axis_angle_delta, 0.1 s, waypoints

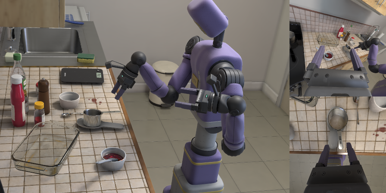R 405 -96 1063, 48 3 -87, 7 -100 0, 45. L 278 308 1256, 85 -52 -7, -50 -84 19, 68. Camera 768 1465 1897, -27 -85 -46, -96 25 9

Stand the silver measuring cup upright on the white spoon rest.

done
